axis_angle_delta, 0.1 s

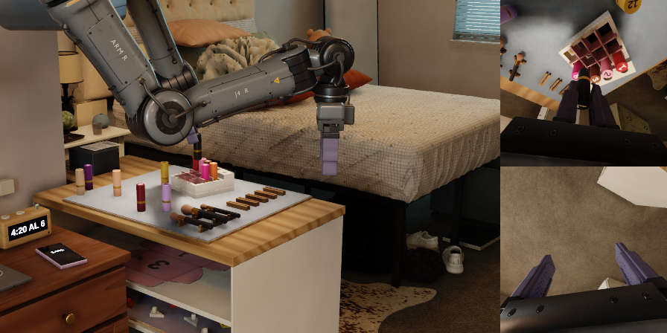R 500 7 1078, 0 0 -100, 0 100 0, 94. L 152 644 970, 33 -3 -94, 9 100 0, 21. Base. Camera 423 -1424 1460, -5 96 -27, 100 5 0

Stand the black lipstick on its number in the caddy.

right position: 0.0 -0.1 0.0
left position: 0.5 0.7 -0.4; rotation: 0.55 -0.75 0.38 0.2; gripper: 1.4
base: 0.0 0.0 0.0
